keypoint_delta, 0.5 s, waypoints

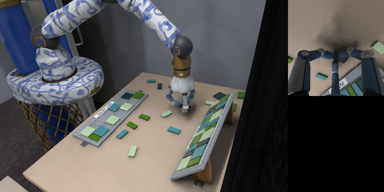R 98 504 652, 1 100 1, 89 -1 -45, 20, tips 0 -18 131, 17 8 132, -17 7 132. Base. Camera 523, -6 55 83, 99 12 0

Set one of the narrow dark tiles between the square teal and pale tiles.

R308480455499498504471501515t500500500i495499497m506499497 B500500500
